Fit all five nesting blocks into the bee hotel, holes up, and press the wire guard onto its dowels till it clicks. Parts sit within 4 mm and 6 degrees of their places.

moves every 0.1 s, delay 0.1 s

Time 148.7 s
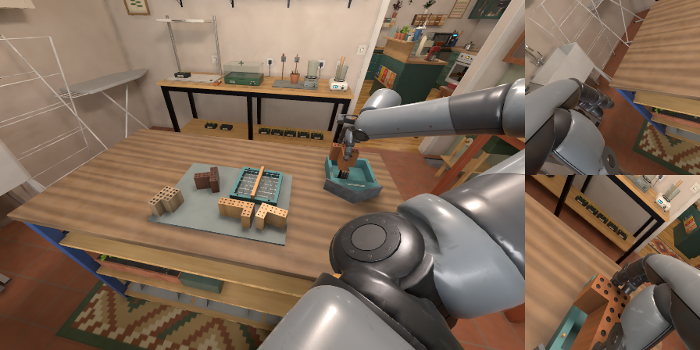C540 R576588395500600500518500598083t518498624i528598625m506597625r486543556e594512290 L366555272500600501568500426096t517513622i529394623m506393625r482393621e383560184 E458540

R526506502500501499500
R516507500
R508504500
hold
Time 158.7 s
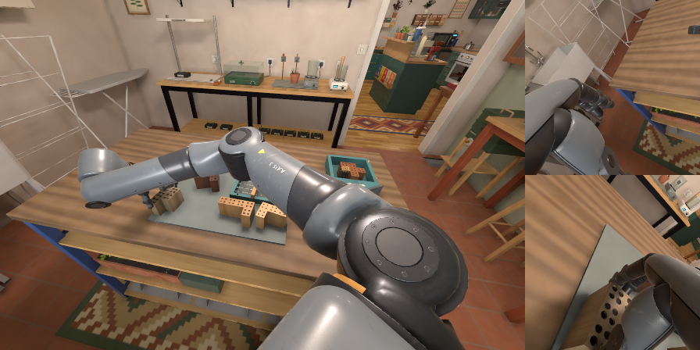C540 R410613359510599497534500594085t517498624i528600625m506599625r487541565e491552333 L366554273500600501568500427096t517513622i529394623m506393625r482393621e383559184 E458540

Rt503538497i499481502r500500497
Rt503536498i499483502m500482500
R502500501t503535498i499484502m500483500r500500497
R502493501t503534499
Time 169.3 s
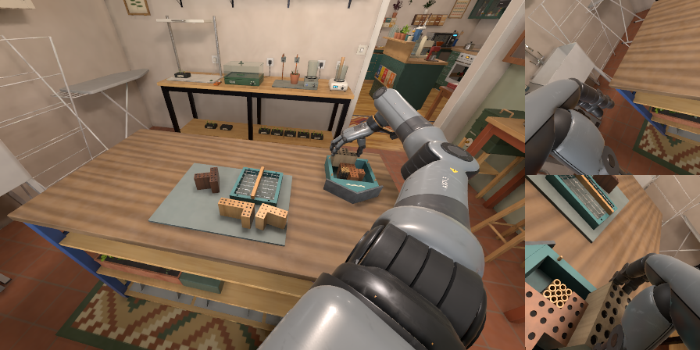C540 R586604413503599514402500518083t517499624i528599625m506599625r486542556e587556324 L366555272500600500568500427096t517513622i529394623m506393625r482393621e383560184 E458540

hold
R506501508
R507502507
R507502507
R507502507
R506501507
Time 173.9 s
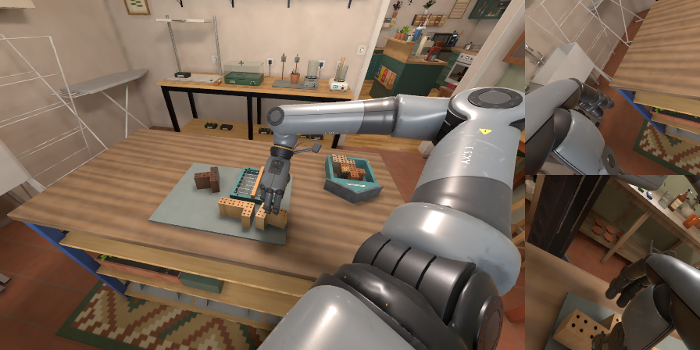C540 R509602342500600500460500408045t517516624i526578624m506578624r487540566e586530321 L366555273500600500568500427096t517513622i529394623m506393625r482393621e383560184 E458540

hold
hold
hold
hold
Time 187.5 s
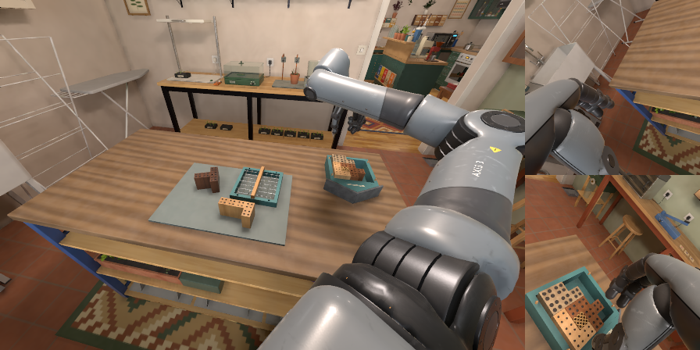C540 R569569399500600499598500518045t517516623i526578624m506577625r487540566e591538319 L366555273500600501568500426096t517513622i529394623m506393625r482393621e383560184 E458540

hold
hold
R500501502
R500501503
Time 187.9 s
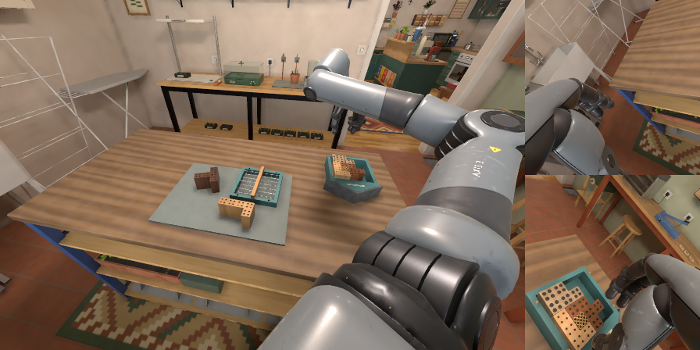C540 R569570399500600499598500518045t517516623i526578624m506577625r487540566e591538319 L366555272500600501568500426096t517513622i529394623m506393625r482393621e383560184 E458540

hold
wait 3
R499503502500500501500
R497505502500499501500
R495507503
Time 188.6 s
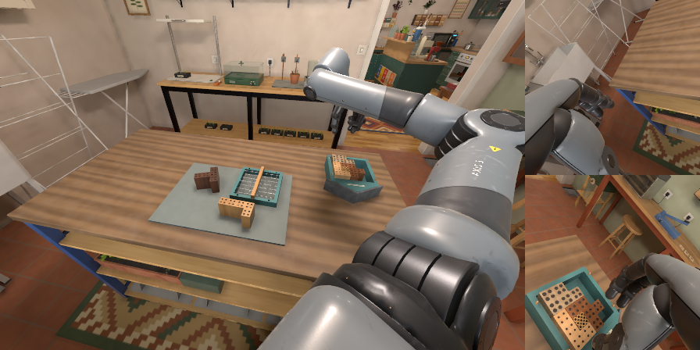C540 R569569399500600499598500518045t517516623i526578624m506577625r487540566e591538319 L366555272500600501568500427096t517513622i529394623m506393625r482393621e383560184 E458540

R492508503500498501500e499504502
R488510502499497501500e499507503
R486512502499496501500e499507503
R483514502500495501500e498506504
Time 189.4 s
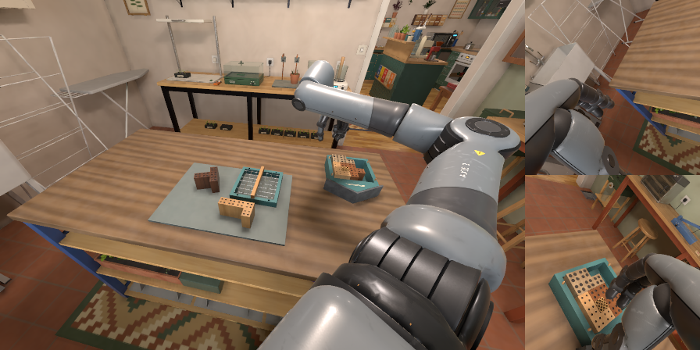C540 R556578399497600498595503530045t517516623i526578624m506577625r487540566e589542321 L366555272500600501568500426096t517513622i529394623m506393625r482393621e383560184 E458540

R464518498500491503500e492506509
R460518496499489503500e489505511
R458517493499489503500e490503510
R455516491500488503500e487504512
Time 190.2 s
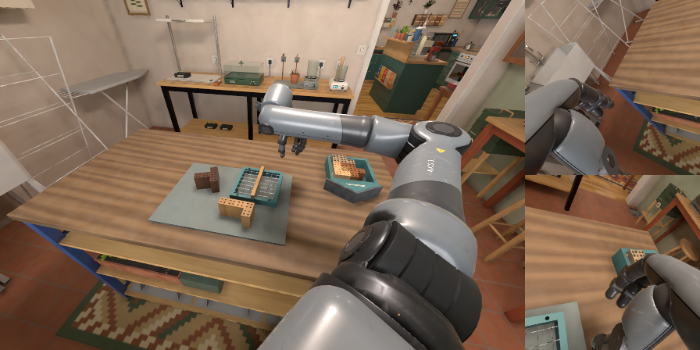C540 R522590393492600496582509557045t517516623i526578624m506577625r487540566e581547329 L366555272500600500568500427096t517513622i529394623m506393625r482393621e383560184 E458540

R453508478500486502500e478497515
R456507476501486501500e479496514
R459505475501485501500e476496514
R462504474501485501500e477496513
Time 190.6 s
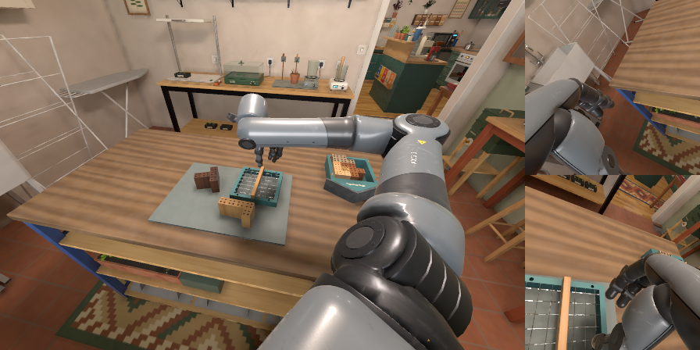C540 R501593384491599495568510573045t517516623i526578624m506577625r487540566e575545334 L366555272500600500568500427096t517513622i529394623m506393625r482393621e383560184 E458540

R465503473501486500500e477493513
R470502473501487500500e475492512
R474502474501488499500e477490511
R479503476502489499500e476492510
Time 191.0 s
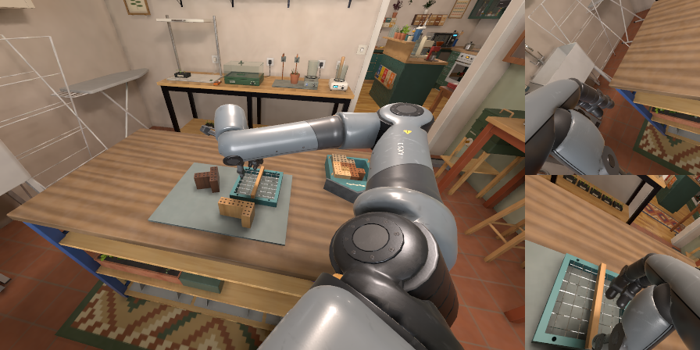C540 R483594370493600496548507587045t517516623i526578624m506577625r487540566e568541338 L366554272500600500568500427096t517513622i529394623m506393625r482393621e383560184 E458540

R483501478502490499500e477492509
R487501480501491499500e478491508
R490502482501492498500e478489507
R493502485501493498500e479489506
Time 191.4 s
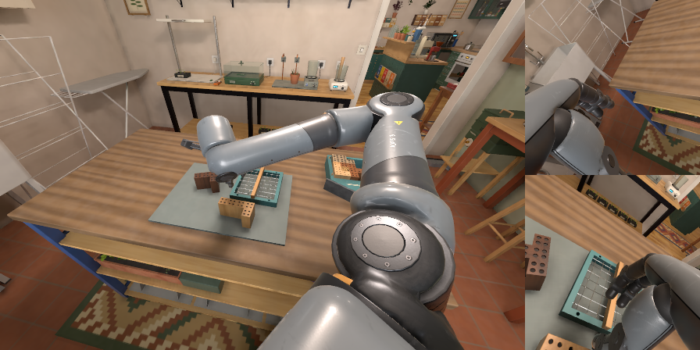C540 R475594360496600498535503594045t517516623i526578624m506577625r487540566e563537339 L366555273500600500568500427096t517513622i529394623m506393625r482393621e383560184 E458540

R495502487501494498500e480490505
R496502490501495499500e481492505
R498502492501496499500e482494505
R499502495501497499500e483494505
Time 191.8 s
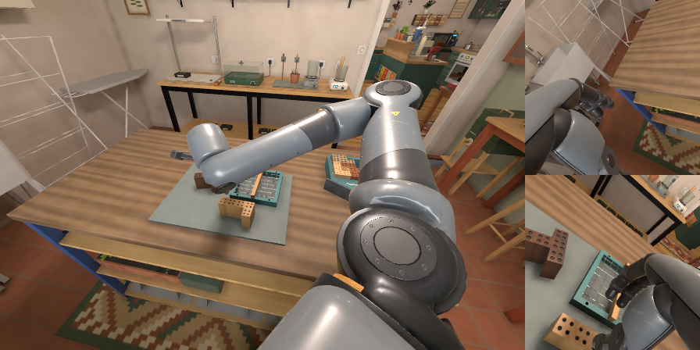C540 R472594354499600500526500597045t517516623i526578624m506577625r487540566e560532340 L366554273500600500568500427096t517513622i529394623m506393625r482393621e383560184 E458540

R500501497
hold
R501502501
hold
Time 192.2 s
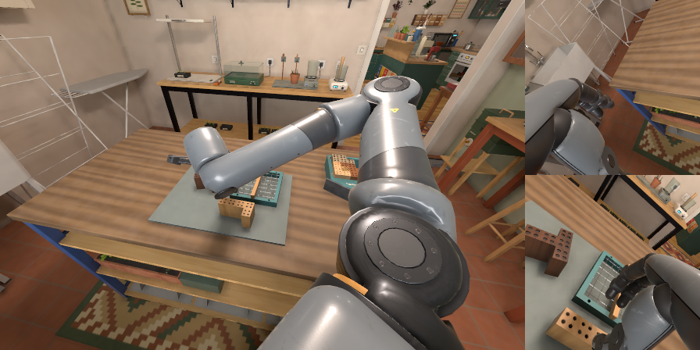C540 R471594352500600501523499597045t517516623i526578624m506577625r487540566e559530340 L366555273500600501568500426096t517513622i529394623m506393625r482393621e383560184 E458540

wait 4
R501502500
R502502500
hold
hold
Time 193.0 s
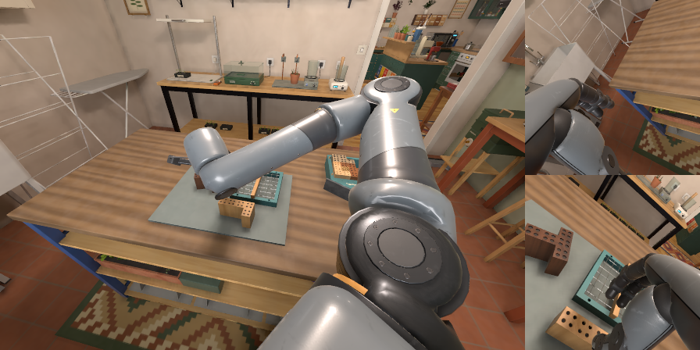C540 R472594352500600501523499597045t517516623i526578624m506577625r487540566e559530340 L366555273500600501568500426096t517513622i529394623m506393625r482393621e383560184 E458540

hold
R501515502500499501500
R501528503500498502500
R501534503
R501533503t500502500i500498500m500498500
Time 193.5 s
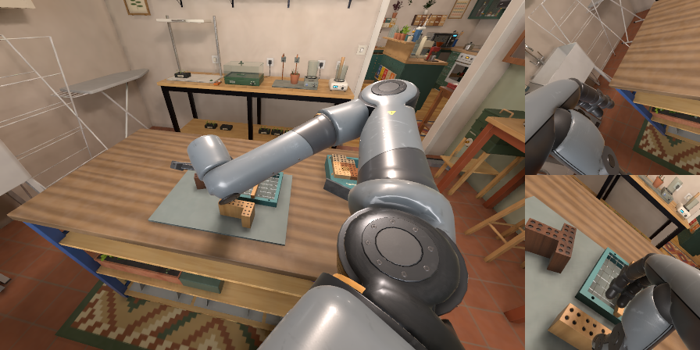C540 R472598352499600501522499598045t517516623i526578624m506577625r487540566e559533340 L366555273500600501568500427096t517513622i529394623m506393625r482393621e383560184 E458540

R500528502t500505500
R501522501t500502500e482507507
R501515501t500507500i499494500m500494500e484503506
R501510501t500510500i499489500m500489500
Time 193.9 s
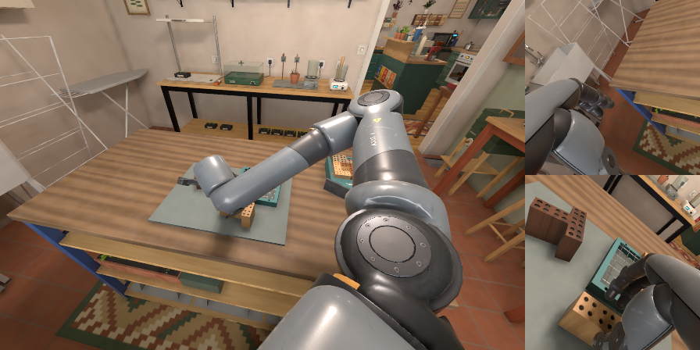C540 R471611352499600501521499598040t517519623i526576624m506576624r487540566e557537342 L366555272500600500568500427096t517513622i529394623m506393625r482393621e383560184 E458540

Rt500502500i500497500m500498500
R501503501t501513498i500494499m500494498r500500499
Rt502525492i499489497m500489495r500500497
Rt504536486i499482495m500482493
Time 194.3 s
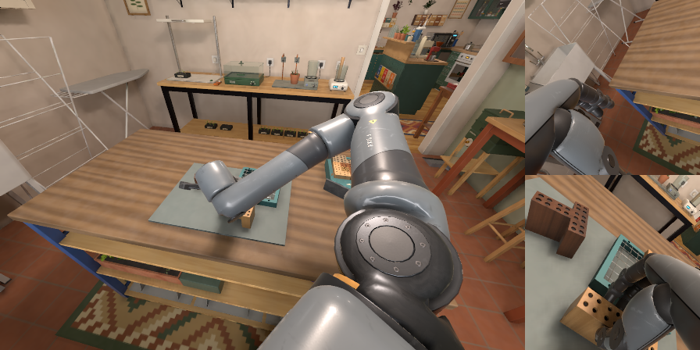C540 R471614352498600501521499598028t517525623i526569624m506569624r487540566e556538342 L366555273500600501568500426096t517513622i529394623m506393625r482393621e383560184 E458540

Rr500500497
Rt504534486i498481494m500482493r500500497
hold
Rt504532486i499482494r500500497
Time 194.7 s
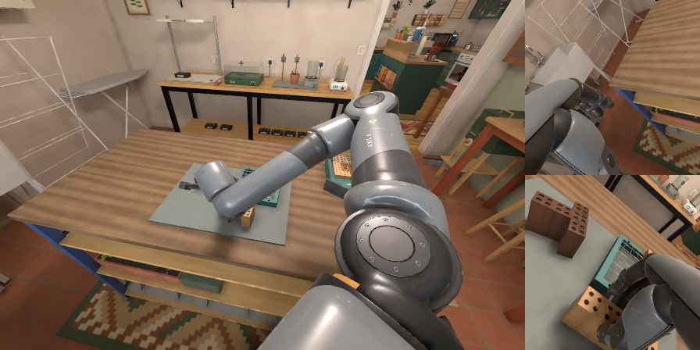C540 R471614352498600501521499598023t517529623i525568624m506568624r487540562e556538342 L366555273500600500568500426096t517513622i529394623m506393625r482393621e383560184 E458540

R501500501t504530488i499484495m500485494r500500497
R501493501t503528490i499485496m500486495
R501483501t503526490i499486496r500501498
R501470501t503525491i499487496m500487495
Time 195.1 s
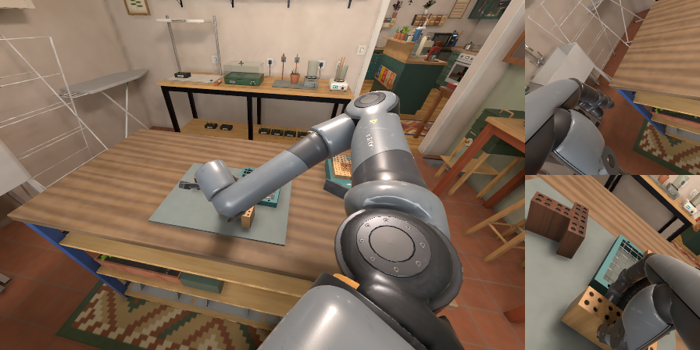C540 R471612352498600501521499598023t517528623i525568624m506568624r487540559e557537342 L366555273500600500568500426096t517513622i529394623m506393625r482393621e383560184 E458540

R501462501t503523492r500501499
R501466501t503522493i499488497m500488496r500501499
R501475503r500501499
R505484511499503500500t503522493r500501499
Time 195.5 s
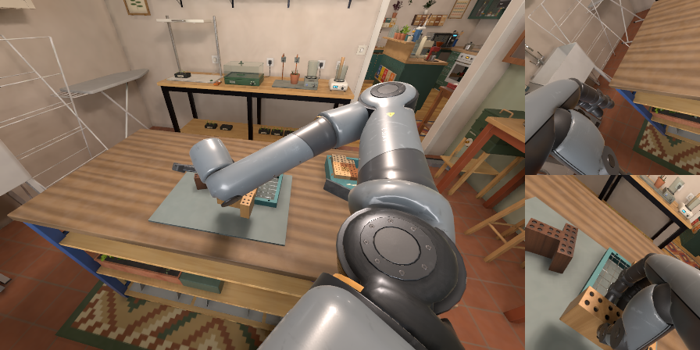C540 R471598352498600501521499598023t517528623i525568624m506568624r487541557e560532340 L366555273500600501568500426096t517513622i529394623m506393625r482393621e383560184 E458540

R510490521499506500500t503521493i499489497r500501499
R520495529500510500500m500489496
R532499533500513499500t502522493
R544501538500515500500t502523492i499488496m500488495
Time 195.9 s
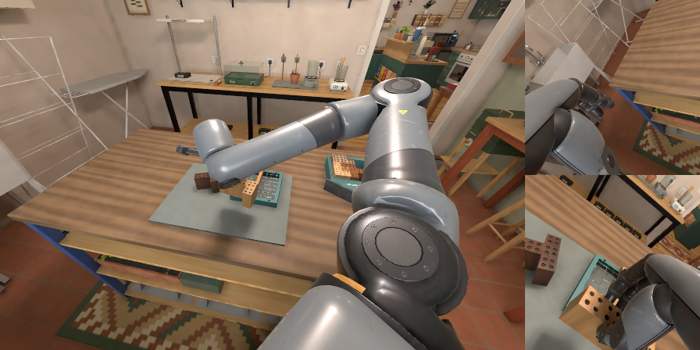C540 R474593358498600501527500596023t517528623i525568624m506568625r486543556e564531338 L366555273500600501568500427096t517513622i529394623m506393625r482393621e383560184 E458540

R553501540500517500500
R559501540500519500500
R561501537500519500500t503525492i499487497m500487495
R564501529500518500500t503526491
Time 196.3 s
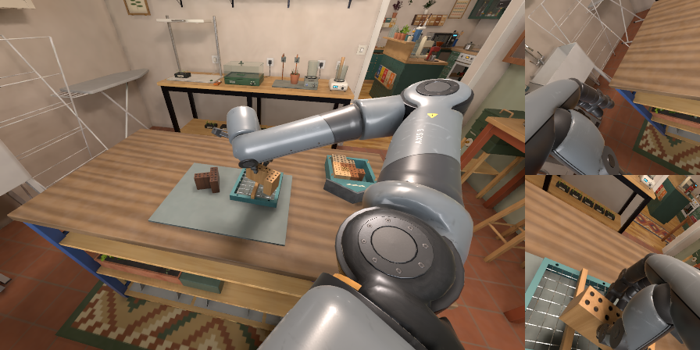C540 R497592376499600501552500585023t517528623i525568624m506567624r486543556e575530331 L366555273500600501568500426096t517513622i529394623m506393625r482393621e383560184 E458540

R566501520500518499500
R567502512500519499500
R566502507500519500500t503524491e520497476
R564502505500519500500
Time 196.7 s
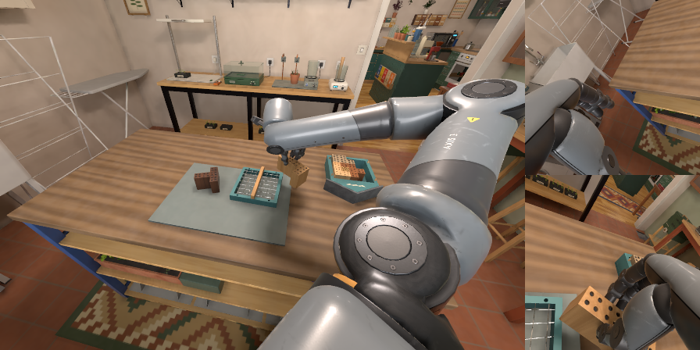C540 R525592385499600502574499568023t517528623i525568624m506567624r486543556e585527320 L366555272500600501568500426096t517513622i529394623m506393625r482393621e383560184 E458540

R561501506500518500500t503523492i499488496m500488495
R561501507499519499500
R558501509499519499500
R557502510500518500500
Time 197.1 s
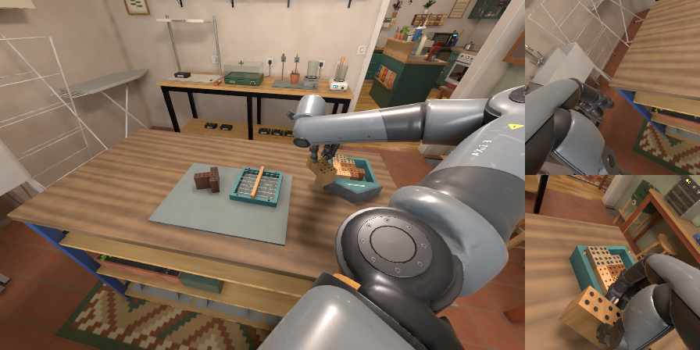C540 R552592388499600502589500545023t517528623i525568624m506567624r486543556e592526311 L366555272500600501568500426096t517513622i529394623m506393625r482393621e383560184 E458540

R556502512500518500500t503525492i499487497m500487495
R556501513500518500500
R556501515500518500500
R556502517500519499500
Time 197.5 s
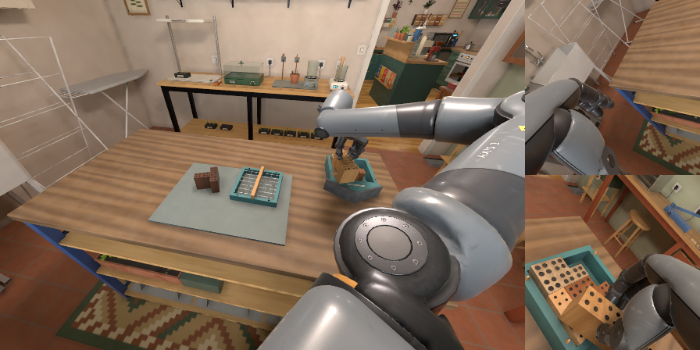C540 R576592392500600502598500519023t517528623i525568624m506567624r486543556e594525308 L366555272500600501568500426096t517513622i529394623m506393625r482393621e383560184 E458540

R553502517500518499500
R546504516500515500500t502523492i499488496m500488495
R536506513500512500500t502522493i499489497m500489496
R526507510500508499500t502521493
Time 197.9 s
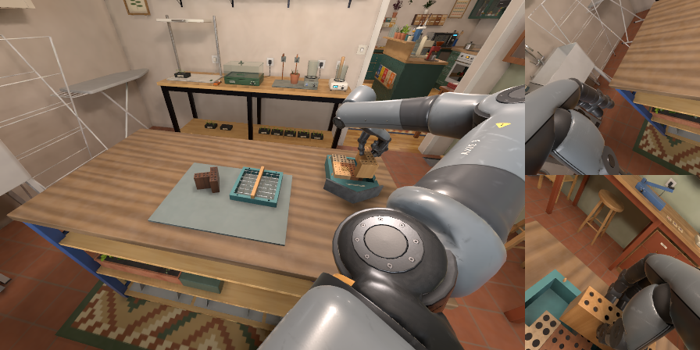C540 R597592398500600502600500496023t517528623i525568624m506567624r486543556e591526313 L366555272500600501568500426096t517513622i529394623m506393625r482393621e383560184 E458540

R517508507500505499500t502522493
R508506504500503500500
hold
hold
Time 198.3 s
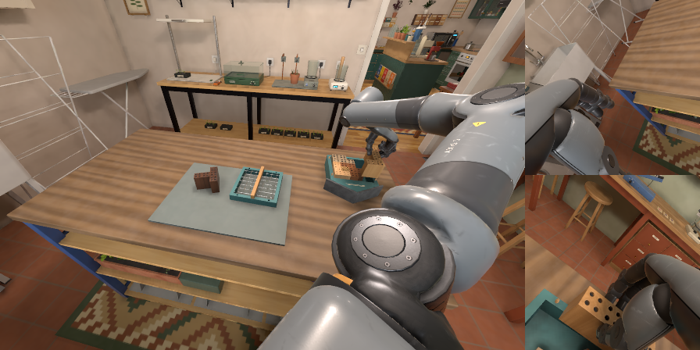C540 R606594401501600502599500484023t517528623i525568624m506568625r486543556e589528317 L366555272500600501568500426096t517513622i529394623m506393625r482393621e383560184 E458540

R499504504496499500500
R498506506493499501500
R498506506
R500505504
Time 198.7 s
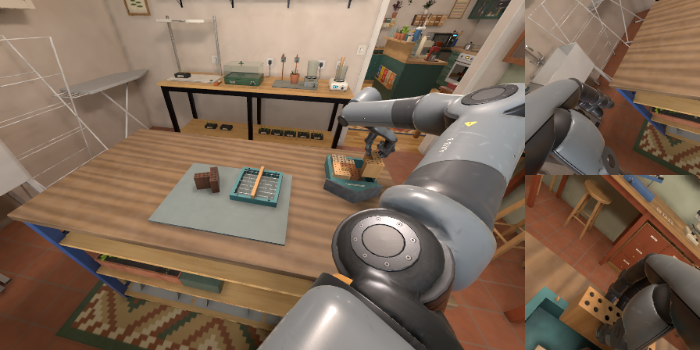C540 R606595401500600498599499485023t517528623i525568624m506568625r486543556e587529320 L366555272500600501568500427096t517513622i529394623m506393625r482393621e383560184 E458540

R501504502499500500500
R501504501
R501506501
R501508502
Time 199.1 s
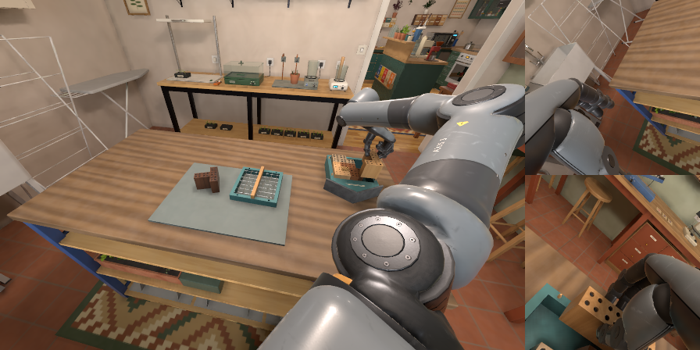C540 R606596402500600496599499485023t517528623i525568624m506568625r486543556e586529321 L366555272500600501568500427096t517513622i529394623m506393625r482393621e383560184 E458540

R501511504
R500513505499501501500
R500513504
R501512503
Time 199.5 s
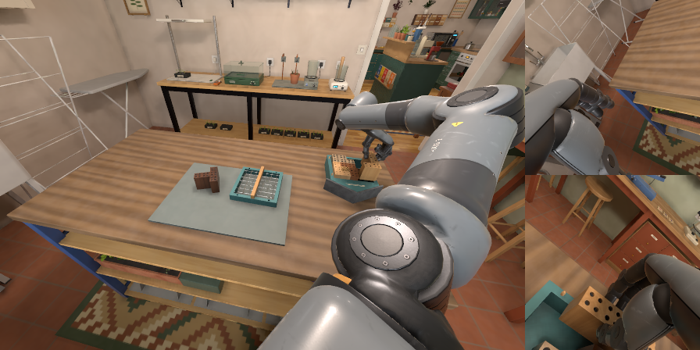C540 R605600402500600496599499484023t517528623i525568624m506568625r486543556e585530322 L366555272500600501568500426096t517513622i529394623m506393625r482393621e383560184 E458540

R501508502500500500500
R501504502
hold
hold
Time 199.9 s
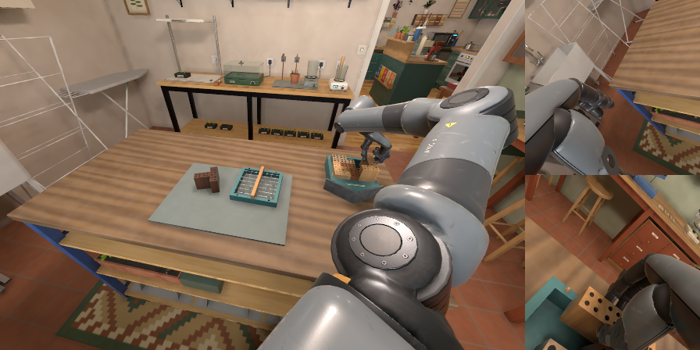C540 R605603402500600496599499484023t517528623i525568624m506568625r486543556e585531323 L366555272500600500568500426096t517513622i529394623m506393625r482393621e383560184 E458540

Rt503521493i499490497
hold
R501502503
R500502504
Rt503523492i499488497m500488495
